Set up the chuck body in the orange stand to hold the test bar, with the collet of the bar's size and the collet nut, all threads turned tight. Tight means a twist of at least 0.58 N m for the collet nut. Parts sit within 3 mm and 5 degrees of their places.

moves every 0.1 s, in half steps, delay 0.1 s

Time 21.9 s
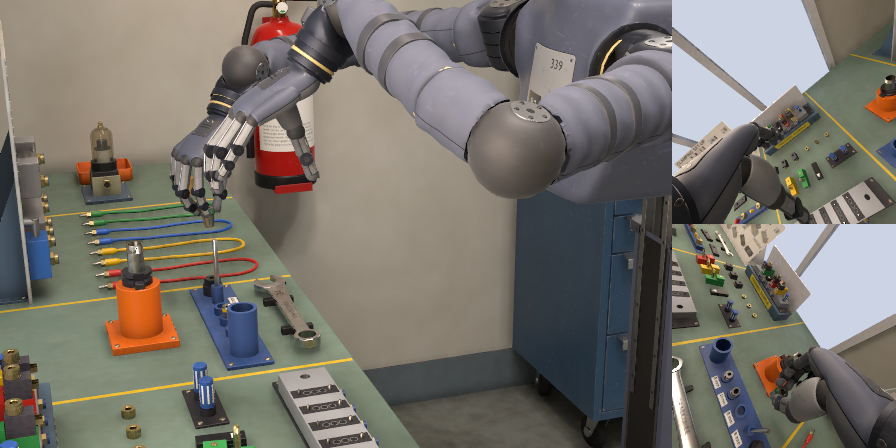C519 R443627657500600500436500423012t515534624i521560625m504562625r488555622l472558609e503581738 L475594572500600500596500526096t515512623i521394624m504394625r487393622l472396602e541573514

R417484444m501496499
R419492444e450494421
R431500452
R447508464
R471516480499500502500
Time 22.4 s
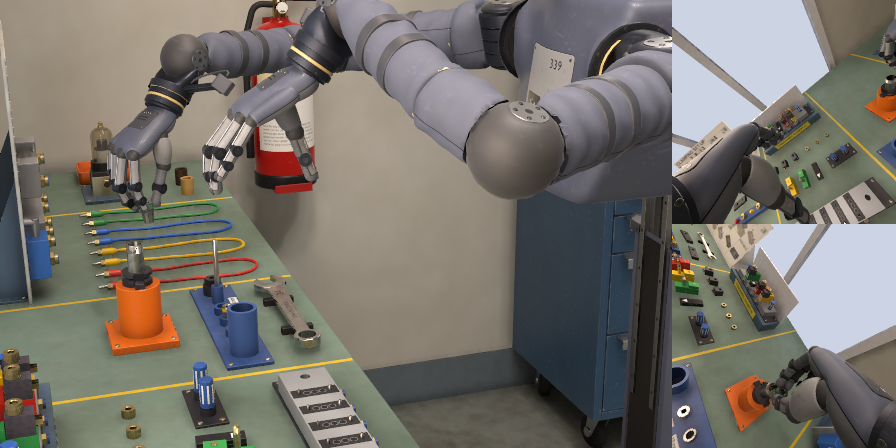C519 R422624643501600500436501423012t515534624i521560625m504562626r488555622l472558609e491581718 L474594571500600500596500526096t515512623i521394624m504394625r487393622l472396602e541573514

R491520495
R499514502
R501504503
hold
hold
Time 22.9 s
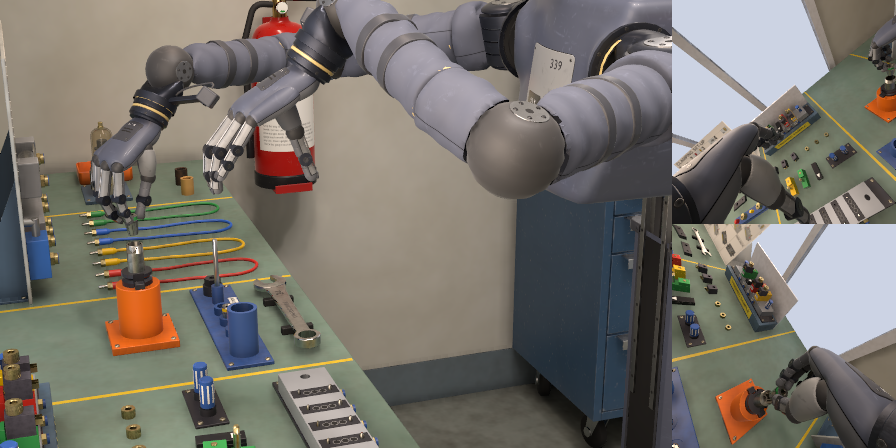C519 R420627642500600500436500423012t515534624i521560625m504562626r488555622l472558609e491582717 L474594572500600500596500526096t515512623i521394624m504394625r487393622l472396602e541573514

hold
hold
R502508501
R504518499
R503526499
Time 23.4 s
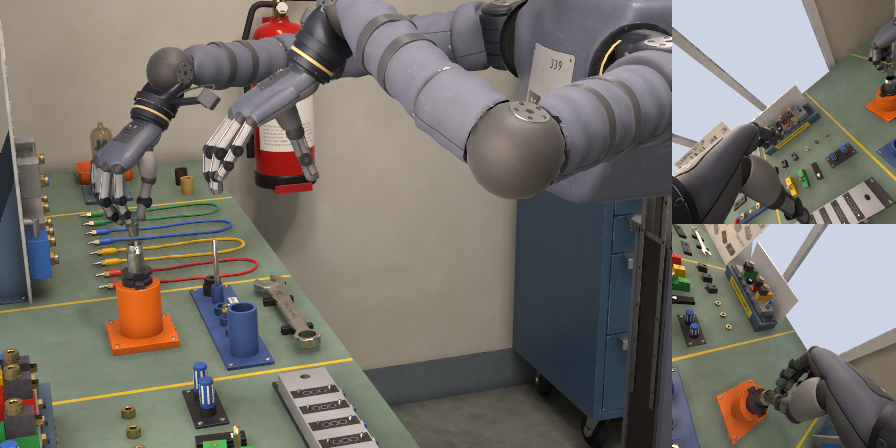C519 R420629642500600500436500423012t515534624i521560625m504562626r488555622l472558609e491583717 L474594572500600500596500526096t515512623i521394624m504394625r487393622l472396602e541573514

R500530500
R500530500
R500524500t500505498i500497499m500497498
R502512501t500502500i500499500m500499500
Rt500499500i500501500m500501500r500501500l500501500
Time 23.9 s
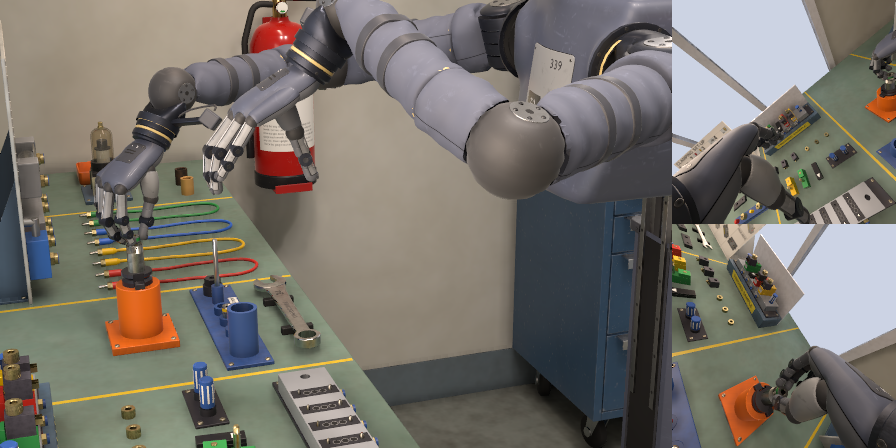C519 R420636641500600500436500423013t515533624i521560625m504562626r488555622l472558609e491586717 L474594572500600500596500526096t515512623i521394624m504394625r487393622l472396602e541573514

R500498500500498500500t500498500i500502500m500502500r500503500l500503500
Rt500497500i500504500m500504500r500504500l500504500
R500500500t500496500i500505500m500505500r500505500l500505500
Rt500493500i500508500m500505500r500509500l499511500
Rr500509500l500509500
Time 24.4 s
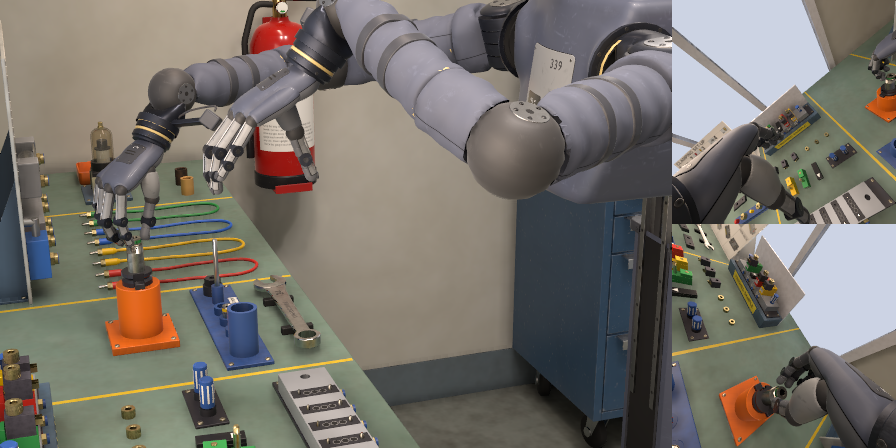C519 R420636641500600500437500423024t515528625i521566626m504568626r488562622l472565609e491586717 L474594571500600500596500526096t515512623i521394624m504394625r487393622l472396602e541573514

Ri500503500r500508500l500507500
hold
R500494500
R500486500
R506476506499506502500m500499500
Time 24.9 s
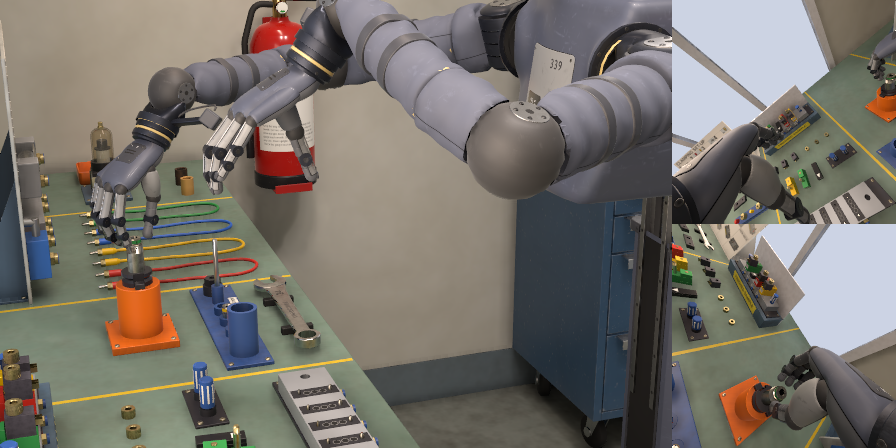C519 R420635642500600500437500423030t515524624i521569626m504570626r488570622l472572609e491586717 L474594572500600500596500526096t515512623i521394624m504394625r487393622l472396602e541573514

R517468518501514503500
R529472533501520504500t500501500i500499500r500499500l500499500
R538486544501528504500
R543498550501534504500m500499500
R543502550500534506500t500501500
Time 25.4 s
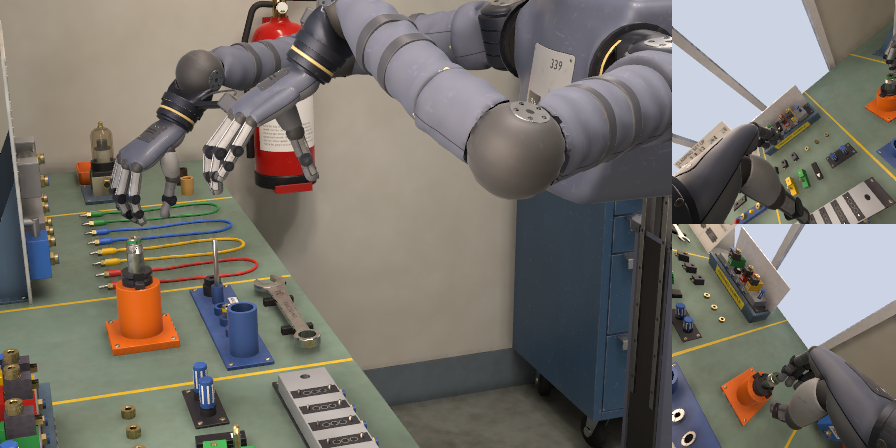C519 R428629651496600501421498438028t515525624i521568626m504568626r488569622l472571609e497583729 L474594572500600500596500526096t515512623i521394624m504394625r487393622l472396602e541573514

R543504548500534506500t500501500i500499500r500499500l501499500e533492548
R545502548500536506500
R545502550500536506500t500501500i500499500m500499500l500499500
R545504550500534506500
R541514547499532504500t500503499i500498499m500499499r500498500l500498500
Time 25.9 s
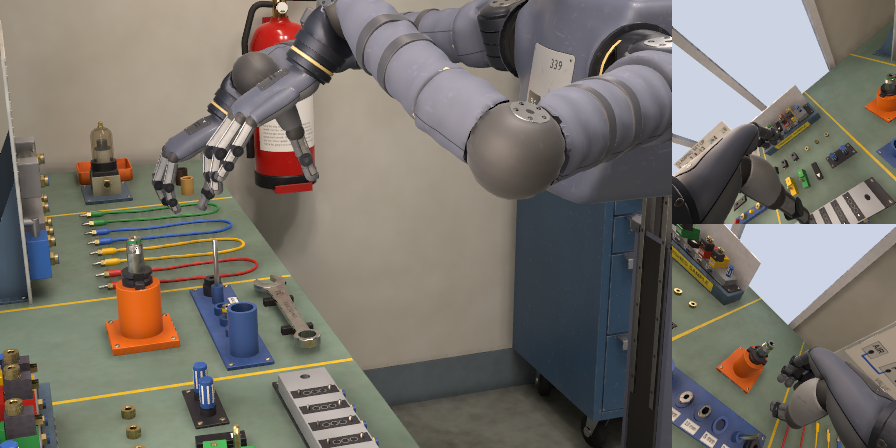C519 R440630664490599503406491467026t515526624i521567625m504567626r488568622l472570609e507582742 L474594572500600500596500526096t515512623i521394624m504394625r487393622l472396602e541573514

R538530544499532504500t500507498i500496499m500498499
R529548533499524504500t500501500i500499500m500499500r500498500l500498500
R516560516t500503500i500499500m500498500
R505556504500502500500t500498501i500501500m500501500l500499500
R500540500t500503500i500498500m500499500
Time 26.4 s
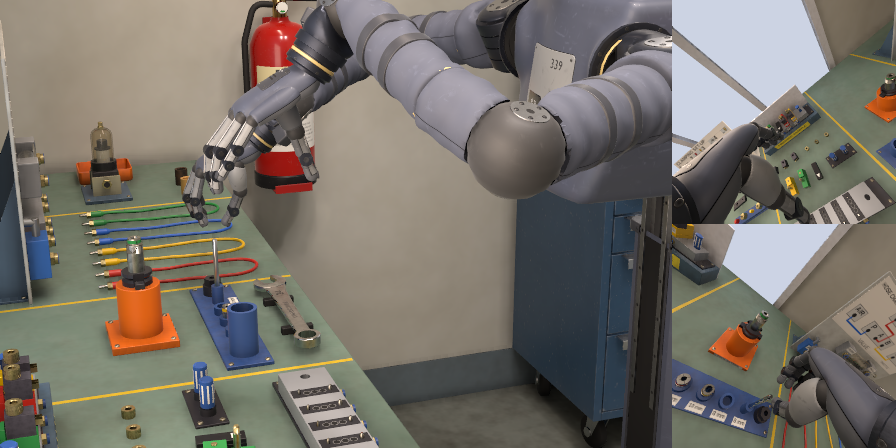C519 R447642671488599504402488483019t515530624i521565625m504565625r488566622l472568610e512586746 L474594572500600500596500526096t515512623i521394624m504394625r487393622l472396602e541573514

R500522500t500499500i500501500
Rt500504499i500498500m500498500
Rt500498500i500500501m500499500
hold
hold
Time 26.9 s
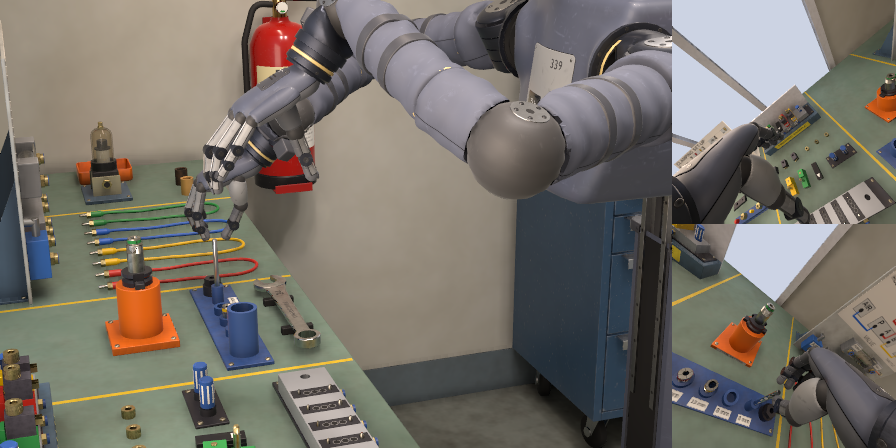C519 R447645671488599504402489483019t515530624i521564626m504564625r488566622l472567610e512587746 L475594572500600500596500526096t515512623i521394624m504394625r487393622l472396602e541573514

R500506500t500499501r500499500l500499500
R500514500t500501500i500499499m500499500r500498500l500498500
R500526500t500503500i500496499e496504494
R500536500i500498500m500498500r500498500l500498500e494506492
R498542499t500503500i500498500m500499500
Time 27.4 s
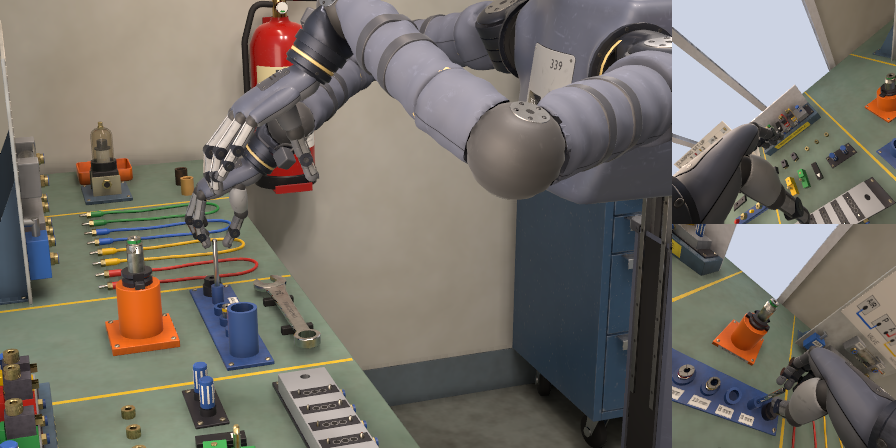C519 R446650671488599504402488483016t515532624i521561625m504563625r488563622l472565610e512588745 L474594572500600500596500526096t515512623i521394624m504394625r487393622l472396602e541573514

R500542500i500498500m500497500r500497500l500496500
R500530500t500503500i500495500m500495500r500495500l500494500
R502518501502500501500t500503500r500495500l500494500
R500508500t500503500i500495500m500495500r500495500l500494500
R500502500t500503500i500495500m500495500r500495500l501494500
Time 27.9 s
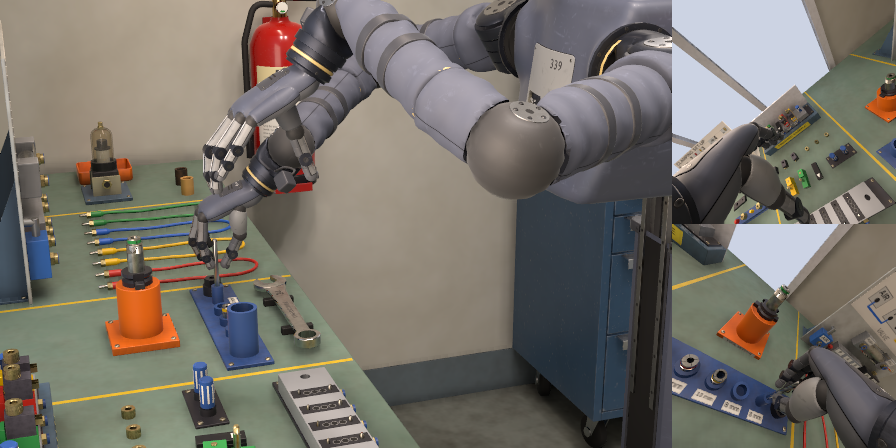C519 R446658671488599505402489483006t515536624i521556625m504557625r488557622l472558610e511591744 L474594572500600500596500526096t515512623i521394624m504394625r487393622l472396602e541573514

Rt500503500i500495500m500495500r500495500
Rt500504500i500495500m500495500r500495500
Rt500501500i500498500m500500499r500494500l500496500
Rt500505498i500497498m500500499
Rt500507497i500496497m500499498
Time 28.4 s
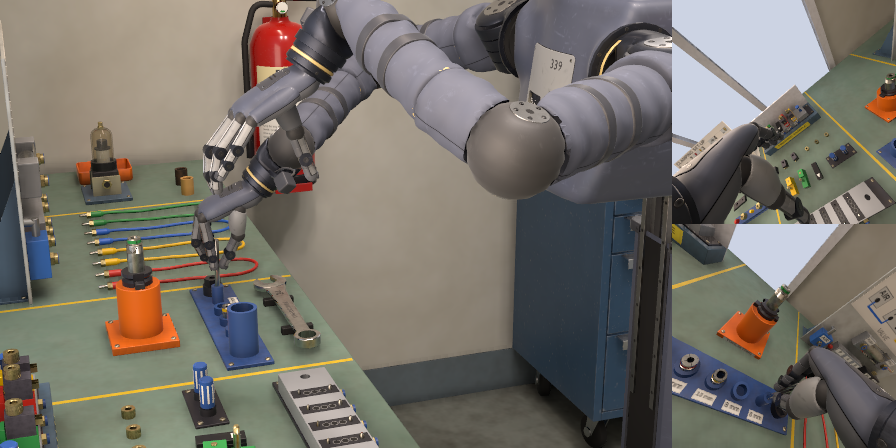C519 R446658671488599505402489483000t515537624i521550625m504554625r488549622l472551610e512591744 L474594572500600500596500526096t515512623i521394624m504394625r487393622l472396602e541573514

R500490500t500505498i500501499m500498499
R500476500t500505499i500501500m500495499r500499500l500499499
R500452500
R501432498t500503500i500498500l500499500
R501412498t500504499i500497499m501497499
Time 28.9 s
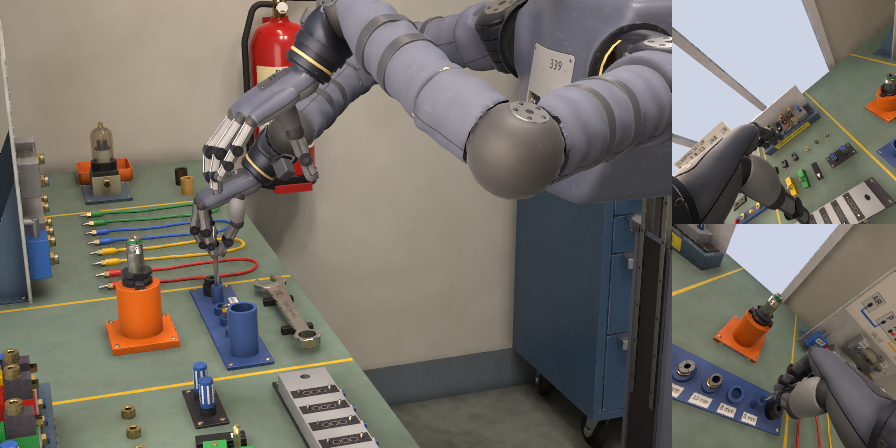C519 R446648671487599505402488483000t516540624i521550625m504554626r488547622l472549609e512588745 L474594572500600500596500526096t515512623i521394624m504394625r487393622l472396602e541573514

R500398500
R496392494t499505498m500496498e493462502
R490394486t499506498i499498499e484464493
R476404469i499497499e467474472
R460420453t500507498e452484453
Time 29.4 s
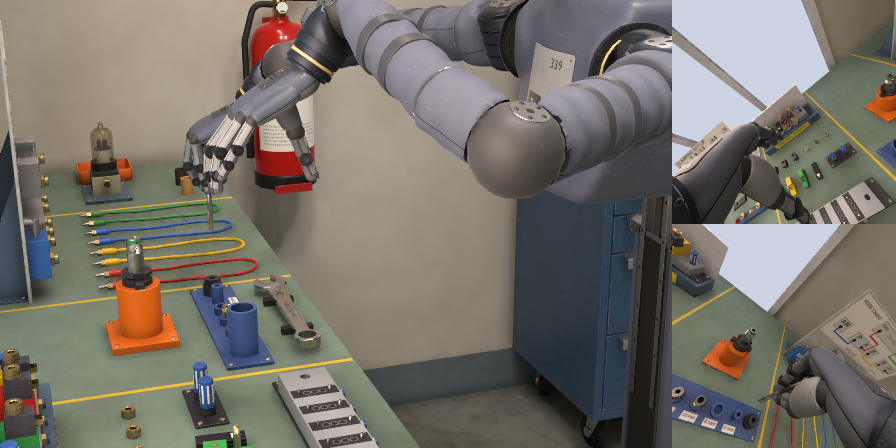C519 R444621668487599505402488483000t516540624i521549625m503553626r488547622l472549609e508579744 L475594572500600500596500526096t515512623i521394624m504394625r487393622l472396602e541573514

R446444434i500497499e440490432
R435470422e437492421
R432488419
R433498421
R444508431
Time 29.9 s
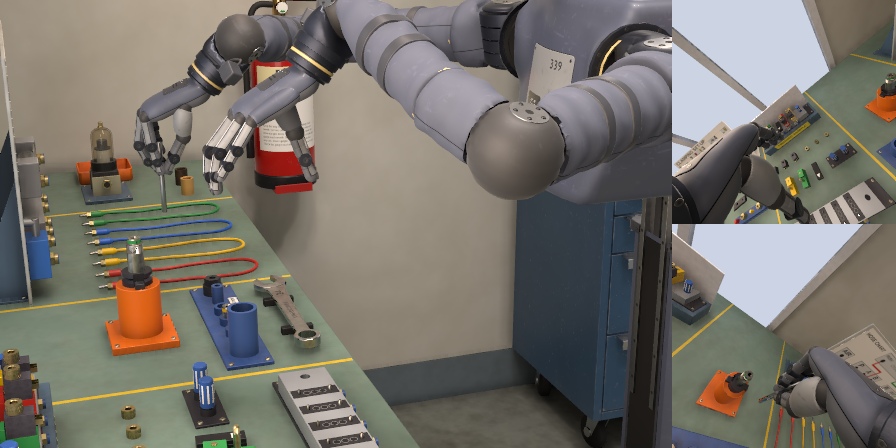C519 R427613648488599505402489483000t516540624i521549625m503554626r488547622l472549609e493578722 L474594571500600500596500526096t515512623i521394624m504394625r487393622l472396602e541573514

R456514448
R475520473
R492522493
R502514501
hold
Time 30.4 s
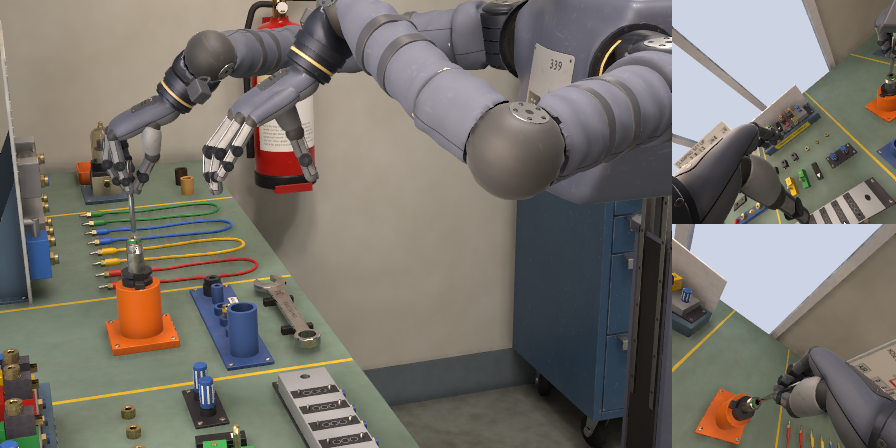C519 R421617641488599505402489483000t516540624i521549625m503554626r488547622l472549609e489580714 L474594572500600500596500526096t515512623i521394624m504394625r487393622l472396602e541573514

R500500500
hold
R500500500
R499502502
R497506501
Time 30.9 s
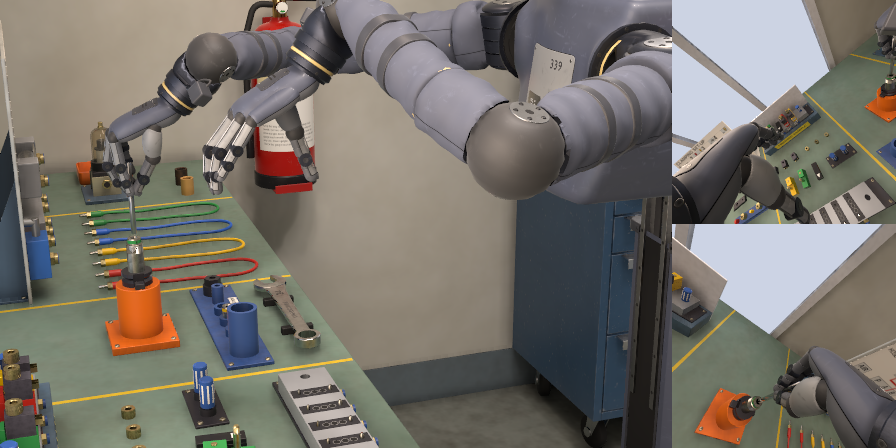C519 R420617641488599505402489483000t516540624i521549625m503554626r488547622l472549609e489580714 L474594571500600500596500526096t515512623i521394624m504394625r487393622l472396602e541573514

R497508501
R500510500
R500510500
R500508500
R500506500
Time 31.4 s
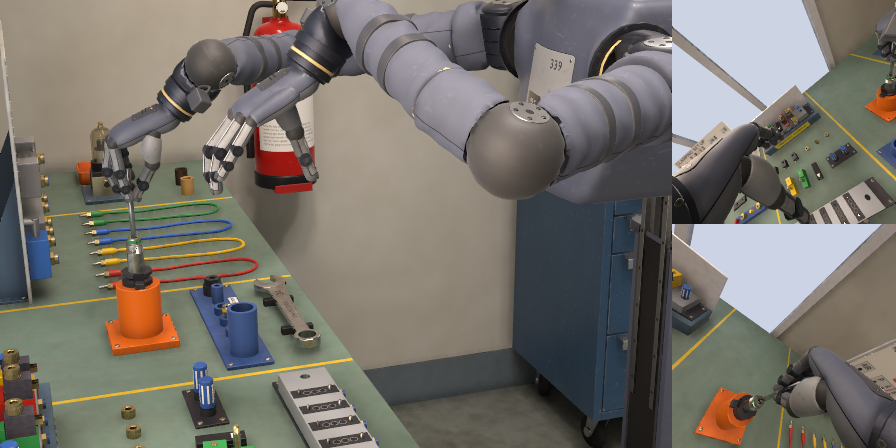C519 R420620641488599505402489483000t516540624i521549625m503554626r488547622l472549609e489582714 L474594571500600500596500526096t515512623i521394624m504394625r487393622l472396602e541573514

hold
hold
hold
R502508501
R503522499
R501538498
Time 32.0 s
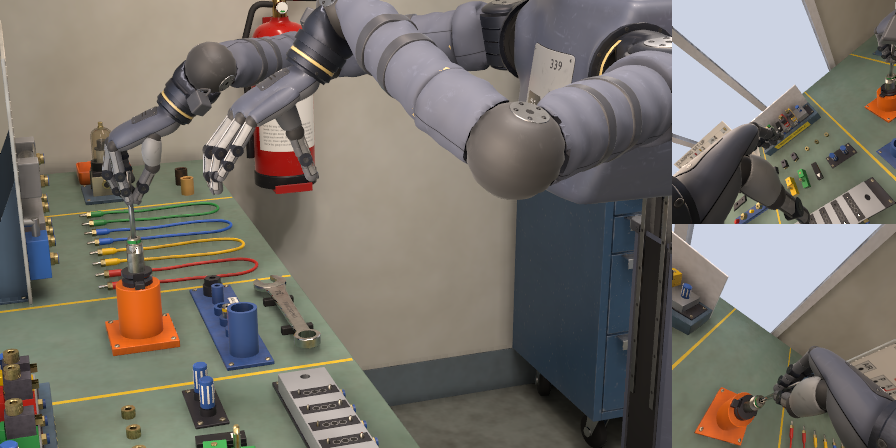C519 R420622641488599505402489483000t516540624i521549625m503554626r488547622l472549609e490583714 L474594571500600500596500526096t515512623i521394624m504394625r487393622l472396602e541573514

R501548498e503516499
R501544498e503514499
R501528498e501508498
R502514501t499503499i500501500m501499499r499503500l499504500e502508501
R502504501t499496500i500510502m500505500r500508500l499508500e501502503
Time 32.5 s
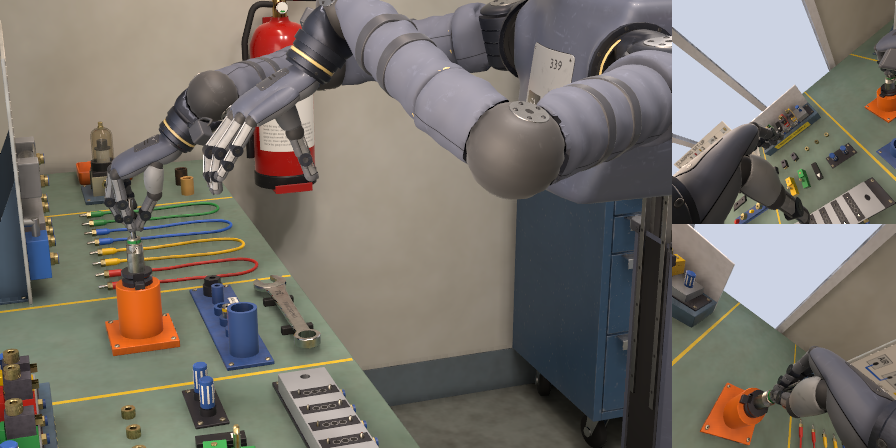C519 R420632641488599505402489483000t516540624i521549625m503554626r488547622l472549609e490586714 L474594572500600500596500526096t515512623i521394624m504394625r487393622l472396602e541573514

Rt499491500i500512501m500509500r500512500l500513500
Rt499490501i500510500r501508499
Rt500494500i500506499m501504499r500508500l500507500
Rt500498500l500504500
hold
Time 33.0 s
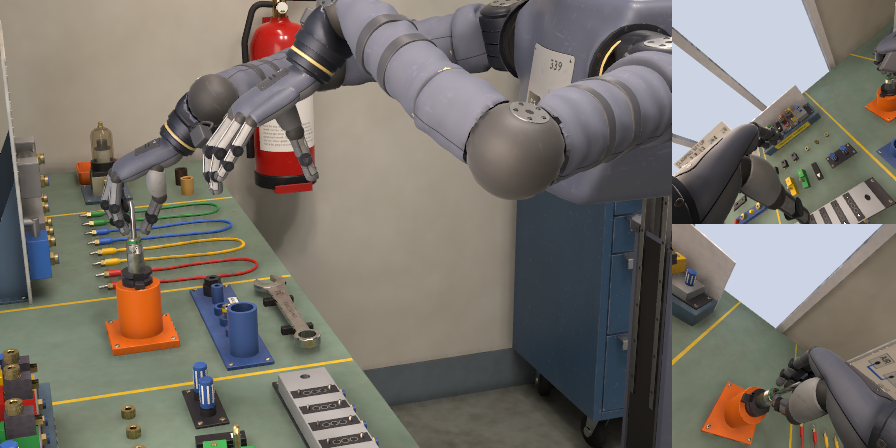C519 R420632641488599505402489483016t515531624i521562625m504562625r488561621l472563609e490586714 L474594571500600500596500526096t515512623i521394624m504394625r487393622l472396602e541573514

Rt500495501i500506502m500503501r500500499
Rt499483503i501519503m500514503r501490493l502496498
Rt500468501i502530501m501528503r502478474l506481487
Rt500465498i502534497m502530501r502480458l508474469
Rt501474496i502524496m502529497r502489460l505482459
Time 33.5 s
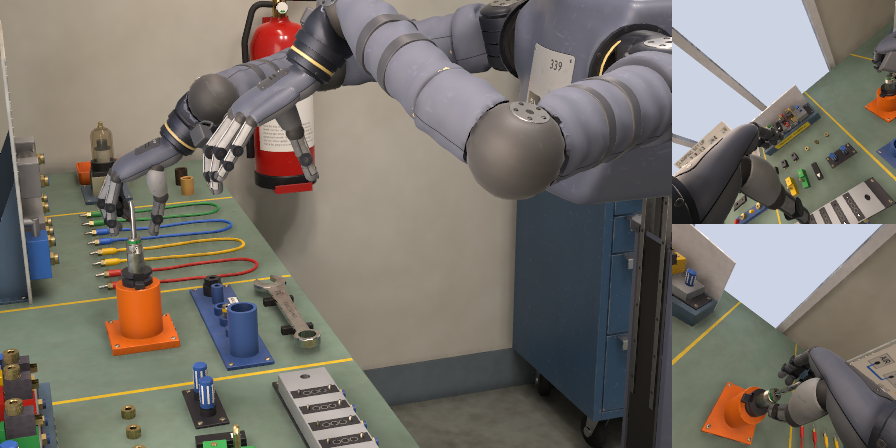C519 R420632641488599505402489483063t515507627i522588628m505584628r489544603l477550601e490586714 L474594572500600500596500526096t515512623i521394624m504394625r487393622l472396602e541573514

Rr500499477l501495469
Rr500503490l499502485
Rr500502495l500500496
Rr500501496l500500498
Rl500500498
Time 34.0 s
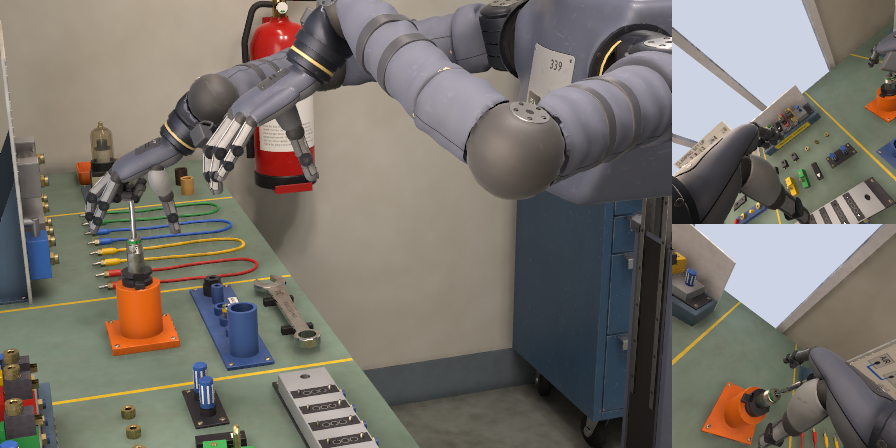C519 R420632641488599505402489483096t515488623i524606624m506606625r490541568l479539562e490586714 L474594572500600500596500526096t515512623i521394624m504394625r487393622l472396602e541573514

Rr500499499l500500498
Rl500500498
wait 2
R500490500t500502501i500498501m500498501
R500478500m500497500
R500458500
R500442500t500504501i500496501m500497500
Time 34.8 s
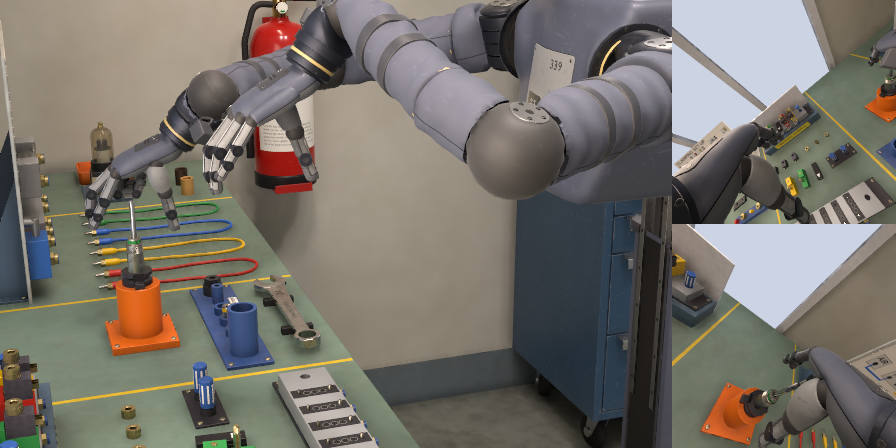C519 R420629641488599505402489483096t515490624i524604625m506604625r490540566l479539560e490584714 L474594572500600500596500526096t515512623i521394624m504394625r487393622l472396602e541573514

R503432503t500506501i500499500m500499500r500500499
R507434511501498498500t500508502i500499501m500498501r500500497l500500498
R518458535499492496500t499502500i500501499m500496500r500501500l501500500
R529482560500486494500t499502500m500496500r500500501l500500501
R539502582498482493500t500500499i500498499m500496499l500500501e544494586
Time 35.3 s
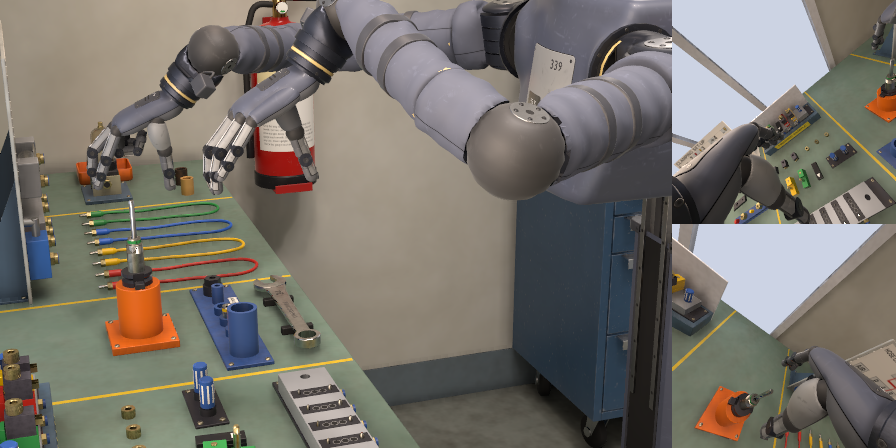C519 R423614646489599504403490479088t515497625i524599626m506600626r490540565l479539559e492579722 L474594571500600500596500526096t515512623i521394624m504394625r487393622l472396602e541573514

R544508590499480491500t500501500i500499500m500499500e557492596
R548514591499478491500t500506501i500497501m500497501r500500498l500500498e561494589
R547520587499478491500t500504500i500496500m500495500r499500500l501500500e566494582
R541532581499478491500t500502500i500497500
R535544572498480493500t500500499i500495499m500496499r500500501l500500501
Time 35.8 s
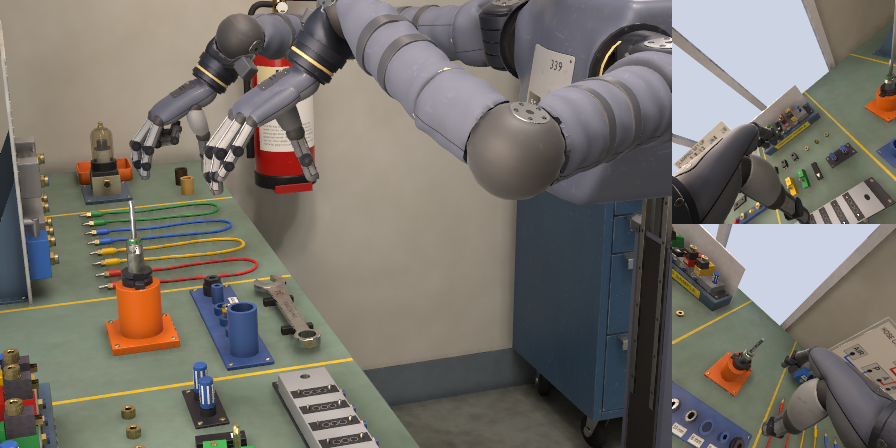C519 R436618669496600502408497461077t515502625i523594626m506594625r490540565l479539559e509578745 L474594572500600500596500526096t515512623i521394624m504394625r487393622l472396602e541573514

R529560560498480493500t500501499i500497499m500496500
R521574545499482496500t500502499i500497499m500495500
R512586527499484497500t500504500i500495500m500495500
R508596515499486497500t500506500i500493500m500495500
R504602506501488498500t500506500
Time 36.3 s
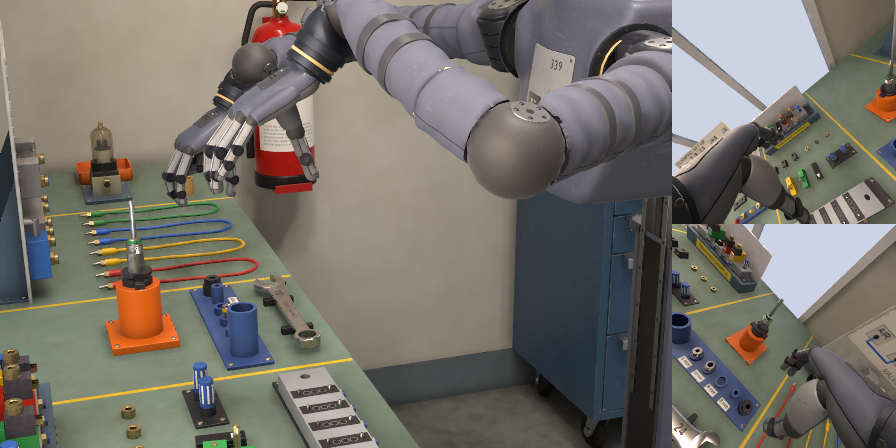C519 R442637682500600500416500445068t515504624i523588625m506587625r490540566l478539560e519581752 L475594572500600500596500526096t515512623i521394624m504394625r487393622l472396602e541573514

R501600503500490500500t500505500i500496500m500496500
R500586500500490500500t500501500m500499500
R500568500500492500500t500506500i500496500m500497500r500501498l501500499
R501548498t500502500i500499500m500499500r500501500l501500500
R500530500499498502500t500506500i500497500m500497500r500500499l500500499
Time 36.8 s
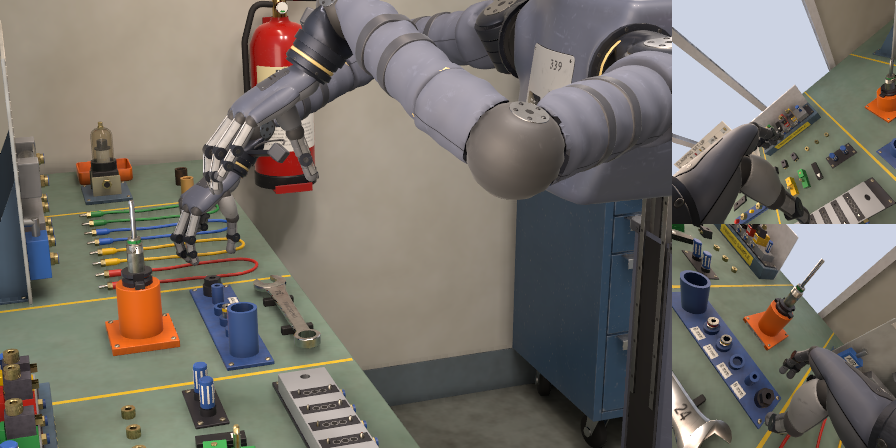C519 R442660682501600500421501438055t515512624i523581625m506582625r490540565l479539559e517588749 L474594572500600500596500526096t515512623i521394624m504394625r487393622l472396602e541573514

R500512500t500499500i500501500m501500500r500500501l500500501
Rt500499500e496494499
Rm500501500r500500501
hold
R502502501t500501500
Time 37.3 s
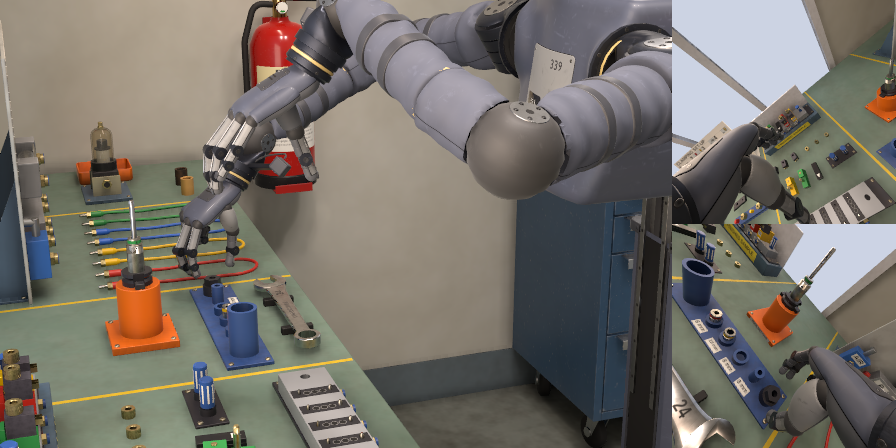C519 R442663682500600500422500438055t515512624i523582625m507582625r490540566l479539560e516588749 L474594572500600500596500526096t515512623i521394624m504394625r487393622l472396602e541573514

R500506500t500506500i500497500m500497500r500500499l500500499
R500512500t500503500r499500500
R500520500t500503500i500498500m500498500r500500499
R500524500t500507499i500496500m500496499r500500498l500500498
R500524500t500501500i501500500m500499500r500500501l501500500
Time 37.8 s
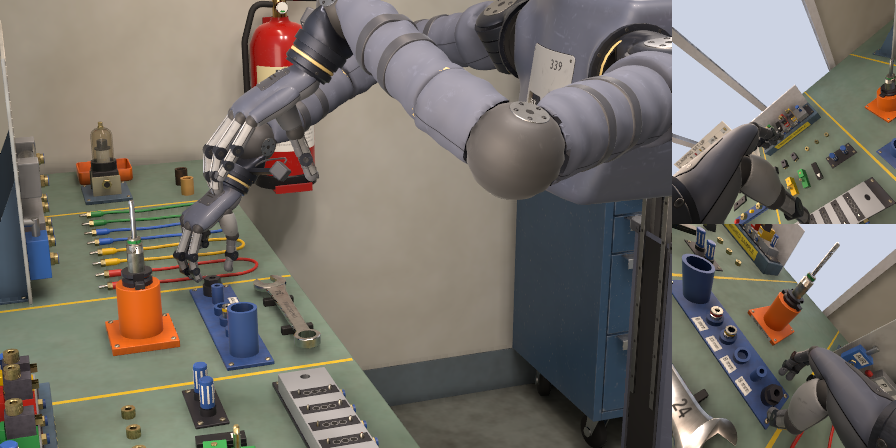C519 R442666682500600500422500438048t515516624i523579625m506579625r490540565l478539559e516589748 L474594572500600500596500526096t515512623i521394624m504394625r487393622l472396602e541573514

R500524500t500504500i500497500m500497500r500501500l501500500
R502520501t500501500i500497500r500500501l500500501
R500514500t500510500i500489500m500489500l500500501
R500508500t500503500i500494500m500494500
Rt500504500i500499500m500498500l501500500
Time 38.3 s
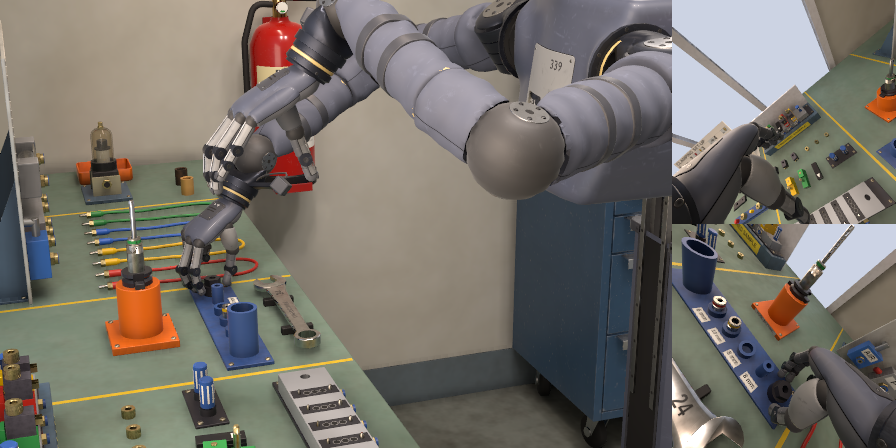C519 R442672682500600500422500438031t515524624i524571625m506571625r490540566l479539559e515591747 L474594572500600500596500526096t515512623i521394624m504394625r487393622l472396602e541573514

Rt500509498i499497499m500497499r500500497l500500497
Rt501511498i499495499m500496499l501500497
Rm500495499r500500497
Rt501509498m500495498r500500497l501501497
R500498500m500494499
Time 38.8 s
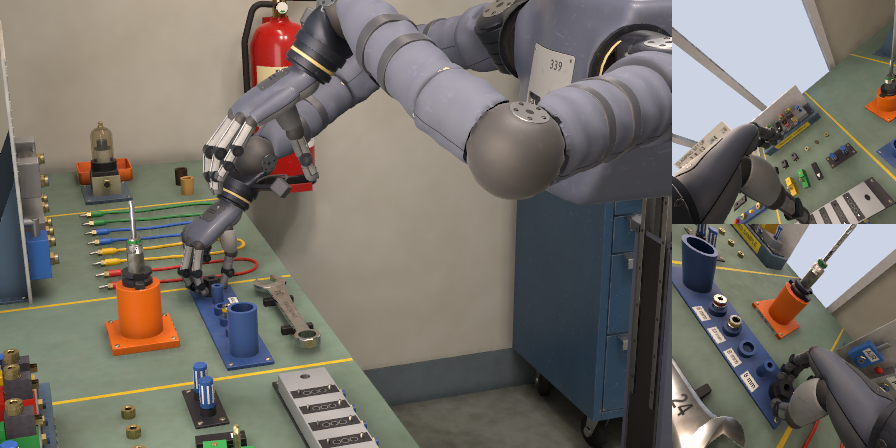C519 R442672682500600500422500438027t515528624i523569625m506570625r490540563l479539557e515591747 L474594572500600500596500526096t515512623i521394624m504394625r487393622l472396602e541573514

R500488500500496500500i500495500r500500497l500500498
R500476500500494500500r500500497l500500498
R500454500500490500500
R501432498500486500500
R500412500500480500500t500510498r500501498l500501498
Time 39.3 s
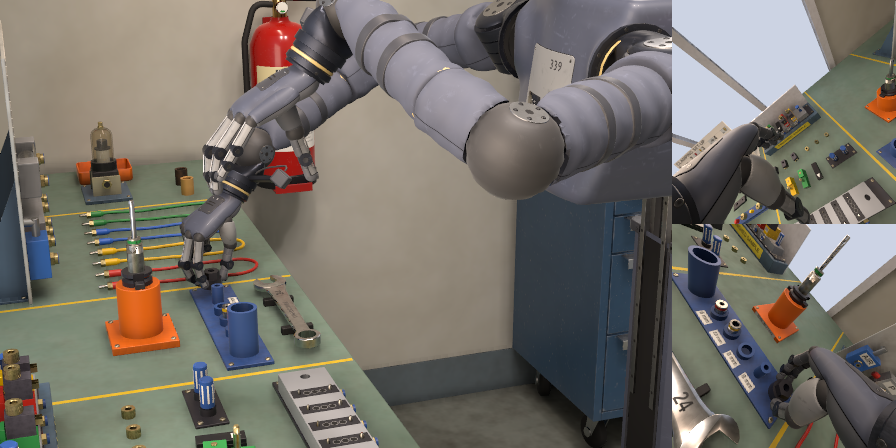C519 R442665682500600500426500433026t516527624i524568626m507569625r490540558l479540553e516588749 L474594572500600500596500526096t515512623i521394624m504394625r487393622l472396602e541573514

R500400500501476498500
R501394498501476498500
R499392497500476500500r499501499l500501499
R496392492500474500500e490472497
R490394484500470500500e479474487
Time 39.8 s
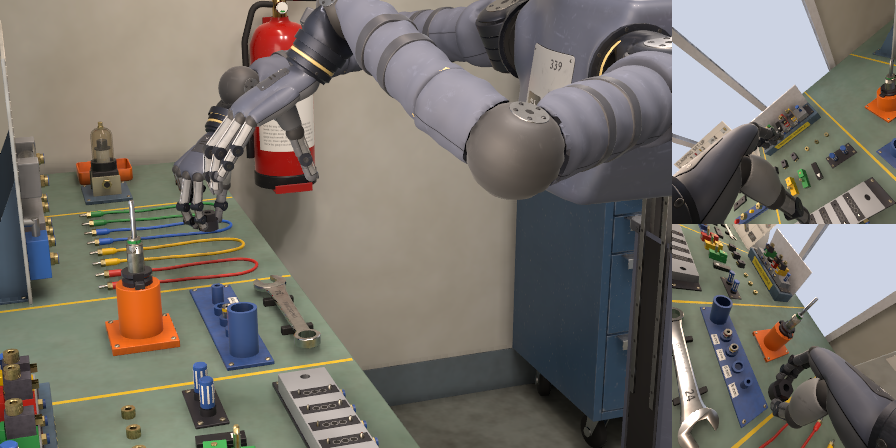C519 R442637682500600500442500418026t515528624i524568626m507569626r490541556l478541551e517580751 L474594572500600500596500526096t515512623i521394624m504394625r487393622l472396602e541573514

R481402467500468500500r500502500
R474414450501466498500
R463436431501466498500
R455458418500468500500
R450478408500470500500
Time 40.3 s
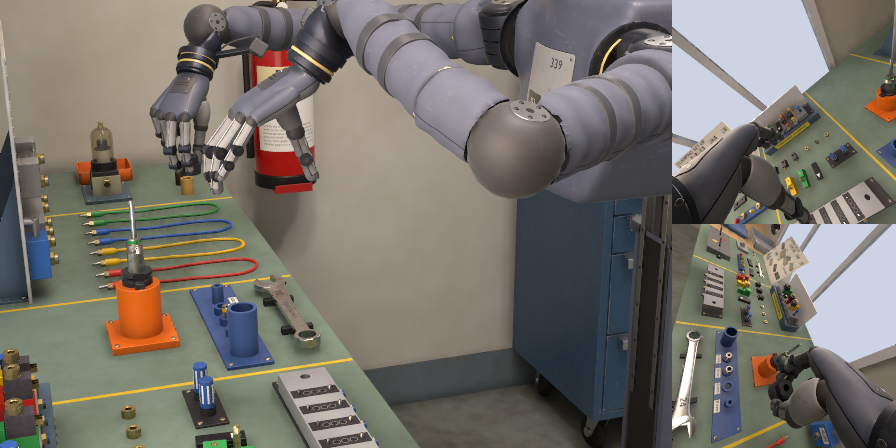C519 R435615669500600500470500405026t515528624i524568626m507569626r490543556l478542551e501577736 L474594572500600500596500526096t515512623i521394624m504394625r487393622l472396602e541573514

R449492405500472500500
R450498408500474500500e440490386
R454502416500476500500e453486386
R464512436499478502500
R478526459499482502500
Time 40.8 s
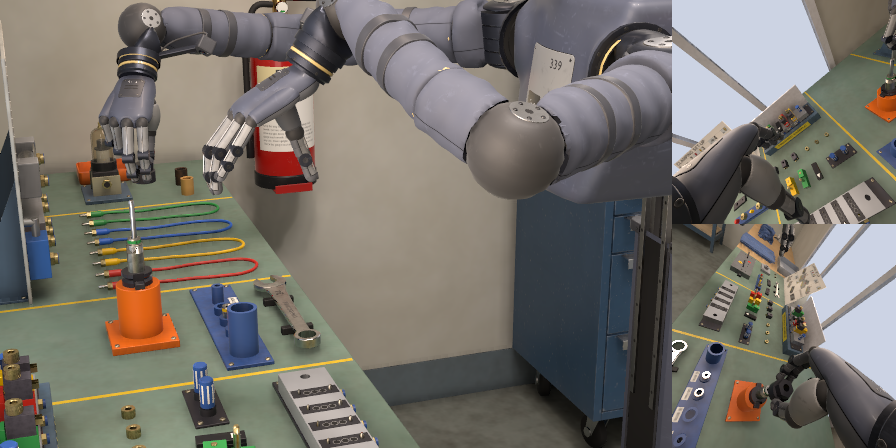C519 R422613645501600500495500400026t515528624i524568626m507569626r490543556l478542551e486576706 L474594571500600500596500526096t515512623i521394624m504394625r487393622l472396602e541573514

R491528482500486500500
R497524497500490500500
R499514502
hold
hold
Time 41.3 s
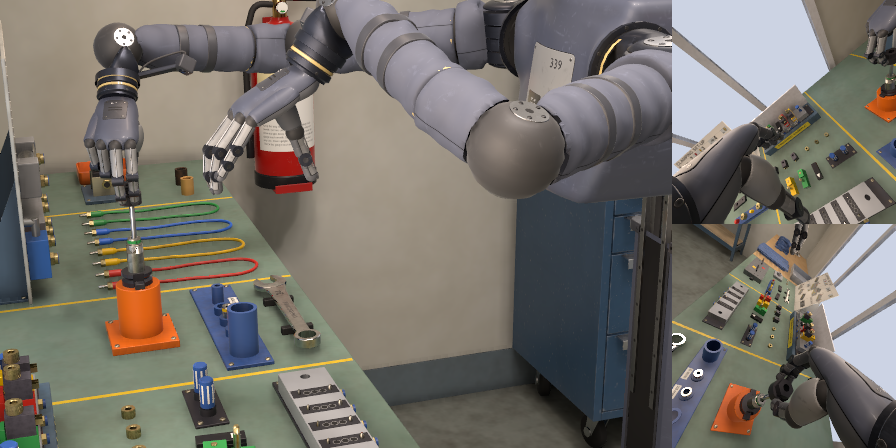C519 R420619642500600500505500400026t515528624i524568626m507569626r490543556l478542551e485577700 L474594572500600500596500526096t515512623i521394624m504394625r487393622l472396602e541573514

R501504503
R501510504t502510498m499495498
R501514504
R499516502
R500520500
